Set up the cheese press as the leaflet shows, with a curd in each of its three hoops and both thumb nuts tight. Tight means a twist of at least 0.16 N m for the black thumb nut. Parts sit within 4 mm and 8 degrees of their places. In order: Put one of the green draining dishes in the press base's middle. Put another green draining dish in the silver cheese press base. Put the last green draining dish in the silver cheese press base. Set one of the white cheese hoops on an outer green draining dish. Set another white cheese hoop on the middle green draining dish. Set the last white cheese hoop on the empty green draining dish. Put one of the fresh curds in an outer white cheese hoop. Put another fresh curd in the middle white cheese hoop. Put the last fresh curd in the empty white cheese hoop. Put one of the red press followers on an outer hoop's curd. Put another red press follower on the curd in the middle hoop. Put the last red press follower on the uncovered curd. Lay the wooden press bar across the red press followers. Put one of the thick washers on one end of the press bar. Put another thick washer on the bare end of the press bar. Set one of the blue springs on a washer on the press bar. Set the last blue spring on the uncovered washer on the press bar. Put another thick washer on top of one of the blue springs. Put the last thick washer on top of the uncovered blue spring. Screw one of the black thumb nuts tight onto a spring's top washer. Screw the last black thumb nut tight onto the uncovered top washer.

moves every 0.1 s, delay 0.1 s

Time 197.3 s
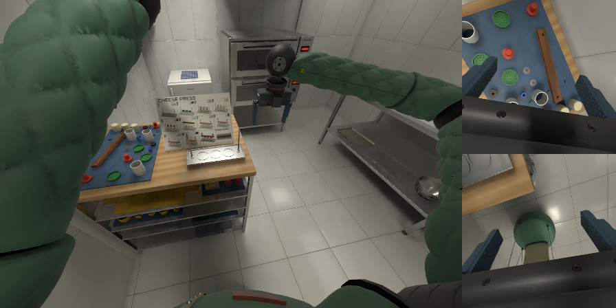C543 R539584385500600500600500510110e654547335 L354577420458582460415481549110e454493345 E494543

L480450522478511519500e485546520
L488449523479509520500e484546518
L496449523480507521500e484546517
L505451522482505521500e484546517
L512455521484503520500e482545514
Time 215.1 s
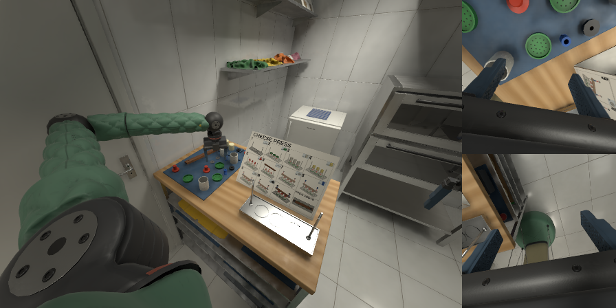C534 R643588305500600500574500433110e684551186 L481627417500600500598500518078e365557368 E542534

L499536498
L500523498
L500511499
hold
hold
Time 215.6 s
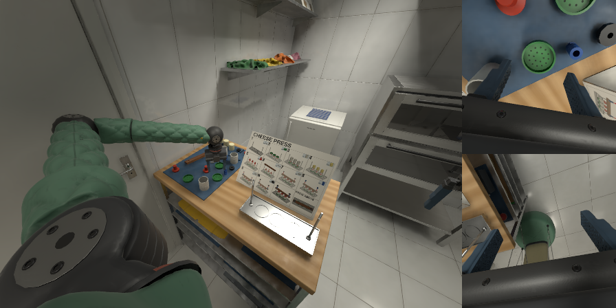C534 R643588305500600500574500433110e684551186 L481642417500600500598500518074e366558370 E542534

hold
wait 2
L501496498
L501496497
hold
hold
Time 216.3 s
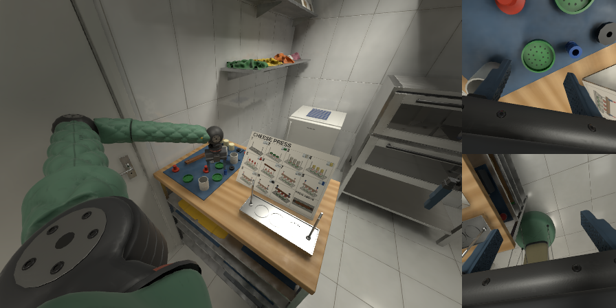C534 R643588305500600500574500433110e684551186 L481641416500600500598500518074e366558370 E542534

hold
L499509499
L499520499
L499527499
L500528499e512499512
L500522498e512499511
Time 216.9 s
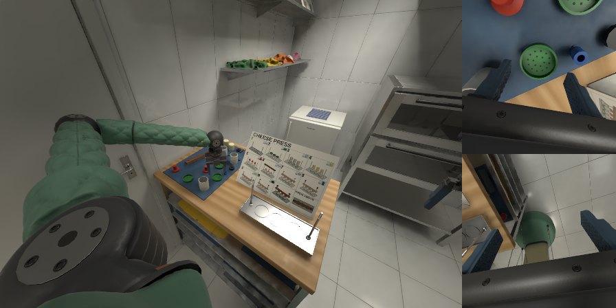C534 R643588305500600500574500433110e684551187 L481649417500600500598500518074e368558371 E542534

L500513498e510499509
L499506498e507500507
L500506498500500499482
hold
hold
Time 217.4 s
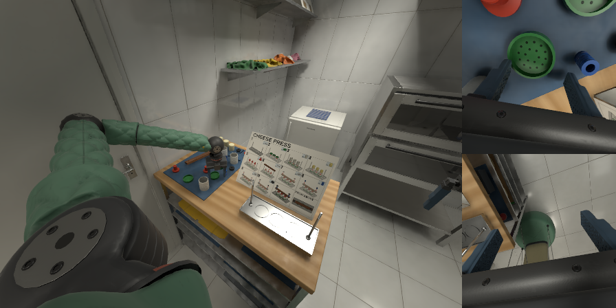C534 R643588305500600500574500433110e684551187 L481655417499600500598501518074e370558373 E542534

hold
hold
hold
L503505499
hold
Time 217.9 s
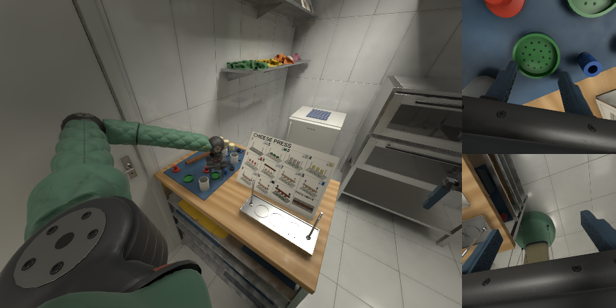C534 R643588306500600500574500433110e684551188 L480655417497600500598503518058e371558374 E542534

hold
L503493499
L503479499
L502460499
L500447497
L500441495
